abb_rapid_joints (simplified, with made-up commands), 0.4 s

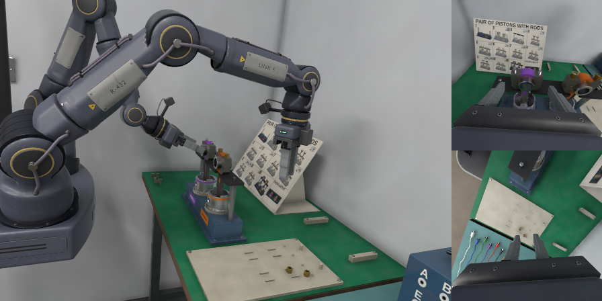R joints -6 47 -12 53 -11 79 57, 616 -256 239, 0 0 -100, 84 54 0, 27. L joints -55 39 -33 134 30 -46 -9, 490 83 214, 91 -3 -42, -3 -100 0, 92. Torso joints 552. Base. Camera 152 -910 484, 39 88 -25, 92 -38 10
T_ROB_R: MoveAbsJ [-6.1,47.1,-12.0,53.4,-11.4,79.3,56.9], v10, fine, tool0;
T_ROB_R: g_MoveTo 26.8;
T_ROB_L: MoveAbsJ [-54.8,39.0,-32.8,134.5,30.4,-45.8,-9.2], v10, fine, tool0;
T_ROB_L: g_MoveTo 91.8;
Set_torso [551.7];
Set_base [0.0,0.0,0.0];

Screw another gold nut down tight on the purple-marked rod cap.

T_ROB_R: MoveAbsJ [4.6,54.3,-6.3,46.2,-15.2,77.0,20.2], v300, fine, tool0;
T_ROB_L: MoveAbsJ [-53.8,39.5,-32.7,134.2,29.5,-46.2,-8.6], v10, fine, tool0;
Set_base [-0.1,0.0,0.0];
